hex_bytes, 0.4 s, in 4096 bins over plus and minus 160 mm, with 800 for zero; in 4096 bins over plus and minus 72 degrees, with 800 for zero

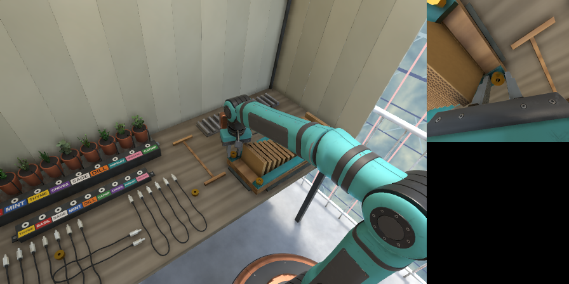R 101 738 684, 0 100 0, -97 1 -24, 31. Base. Camera 805, 2 70 71, 100 -3 0

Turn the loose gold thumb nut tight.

7F88037FC8037FE2B5B73800800800
